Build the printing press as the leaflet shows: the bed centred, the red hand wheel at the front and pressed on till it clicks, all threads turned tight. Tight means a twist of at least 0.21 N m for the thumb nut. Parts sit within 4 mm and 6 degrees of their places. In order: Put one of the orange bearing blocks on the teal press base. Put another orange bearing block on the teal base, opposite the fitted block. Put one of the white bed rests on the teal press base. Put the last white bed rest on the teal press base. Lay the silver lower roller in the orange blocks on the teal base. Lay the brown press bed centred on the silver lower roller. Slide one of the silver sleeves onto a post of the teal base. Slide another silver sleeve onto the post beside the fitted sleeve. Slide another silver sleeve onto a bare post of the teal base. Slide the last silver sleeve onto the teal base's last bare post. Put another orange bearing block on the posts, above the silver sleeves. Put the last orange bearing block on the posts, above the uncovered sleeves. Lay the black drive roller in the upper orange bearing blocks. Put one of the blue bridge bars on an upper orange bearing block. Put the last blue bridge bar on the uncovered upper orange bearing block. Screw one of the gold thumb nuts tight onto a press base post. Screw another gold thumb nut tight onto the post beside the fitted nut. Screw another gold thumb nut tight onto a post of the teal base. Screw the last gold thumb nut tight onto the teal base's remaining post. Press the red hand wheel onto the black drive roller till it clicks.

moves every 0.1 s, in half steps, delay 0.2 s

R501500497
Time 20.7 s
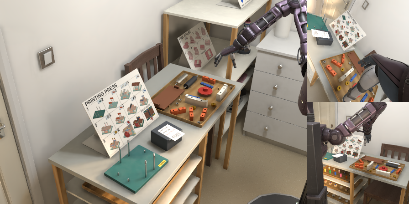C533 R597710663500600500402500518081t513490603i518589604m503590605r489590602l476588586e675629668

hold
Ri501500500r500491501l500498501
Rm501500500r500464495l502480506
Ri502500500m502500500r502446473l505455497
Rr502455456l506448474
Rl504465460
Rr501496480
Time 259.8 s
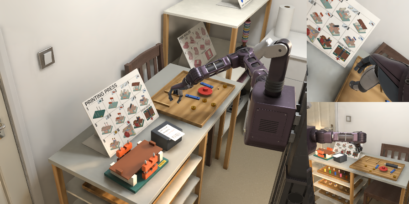C533 R531756652489599490417497556029t513518604i520560605m505561605r492534556l482533550e619692653

B515459499
B512467499
B509476499
B505485500
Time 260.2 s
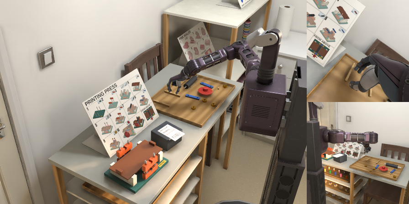C533 R530756675489599490417497556029t513518604i520560605m505561605r492534556l482533550e619692675

hold
hold
hold
hold
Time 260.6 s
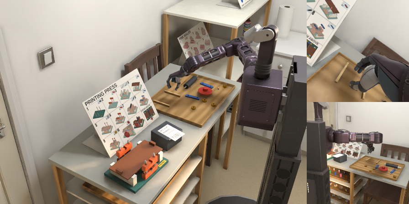C533 R530756683489599490417497556029t513518604i520560605m505561605r492534556l482533550e618692683

hold
R508498514
R518496529t500494500i500507500m500506500
R533500557503500498500t500491500i500509500m500508500
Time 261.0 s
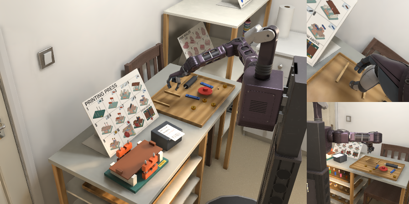C533 R530755682489599490417497556029t513518604i520560605m505561605r492534556l482533550e619692683

R546508582505498497500
R553516597504498495500m500504500
R557520603506498494500
R557522603506498494500
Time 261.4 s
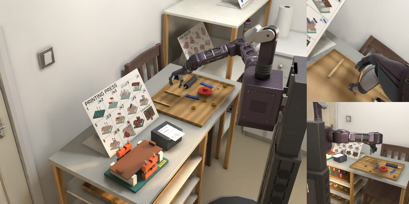C533 R537756694491599491417497555045t513510604i520568605m505568605r492534556l482533550e626692683

R556524602507498493500
R556524602507498493500
R557524603507496493500
R555524600508496495500
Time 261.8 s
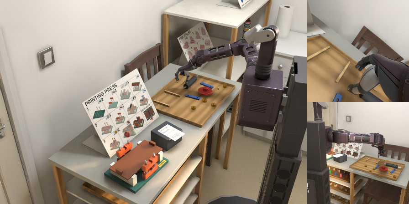C533 R546760712494600494416499554047t513509604i520569605m505569605r492534556l482533550e628693682

R552526595508498495500
R545532580507498496500
R535534560505498497500
R523530537
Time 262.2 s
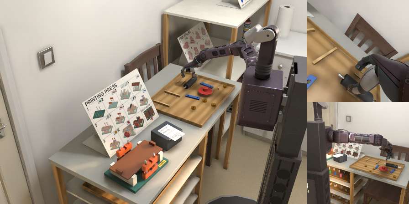C533 R558766734498600498415500553047t513509604i520569605m505569605r492534556l482533550e624697682

R512524519503500498500
R503512505
hold
R501498497
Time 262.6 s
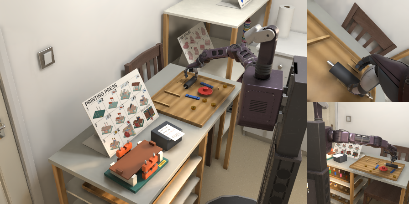C533 R562772741500600500415500552047t513509604i520569605m505569605r492534556l482533550e620701682

hold
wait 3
R500498496
R499496494
hold
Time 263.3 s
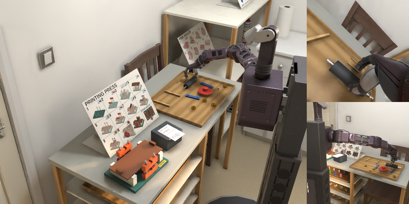C533 R562773741500600500415500552047t513509604i520569605m505569605r492534556l482533550e619701682

hold
hold
R500504496
R500508496498502501500
R500508496
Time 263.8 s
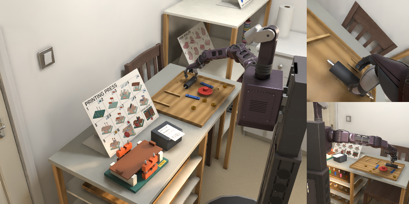C533 R562772741500600500415500552047t513509604i520569605m505569605r492534556l482533550e619701682

R500508496
R500518496500502500500
R500528496
R500528496
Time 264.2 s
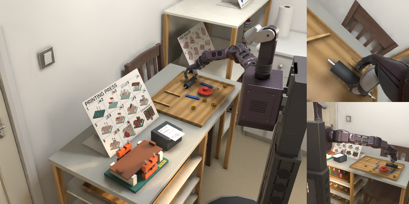C533 R562774741499600499415500553047t513509604i520569605m505569605r492534556l482533550e618703682

R501522497t500506500i500495500m500495500
R501514497
R499508498i500495500m500495500
R499502498t500504500i500495500m500495500
